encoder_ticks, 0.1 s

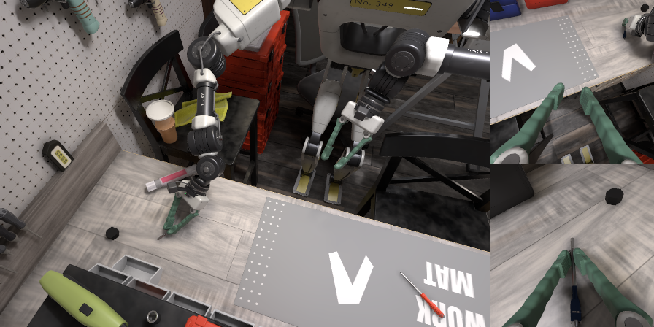R joints 89 37 -83 61 -22 -47 -67, 827 -475 18, 67 -38 -64, -49 -87 0, 6. L joints 124 9 -95 115 -75 -34 -16, 556 -42 220, 54 -30 -79, -49 -87 0, 30. Torso joints 441. Camera 1091 -109 896, -54 -20 -82, -32 95 -2
3064,2469,1107,2745,1796,1518,1289,6,3455,2148,969,3355,1198,1658,1868,30,441

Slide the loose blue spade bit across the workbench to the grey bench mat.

3048,2488,1114,2833,1781,1452,1318,7,3455,2148,969,3356,1198,1658,1869,30,441
